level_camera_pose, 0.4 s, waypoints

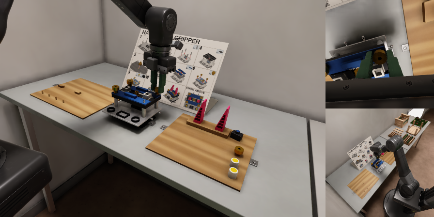R 2 288 685, 0 100 0, 74 0 -68, 25. Base. Camera 399, 3 47 88, 100 -7 0
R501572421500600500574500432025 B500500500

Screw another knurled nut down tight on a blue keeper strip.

R501572421500600500492500400000
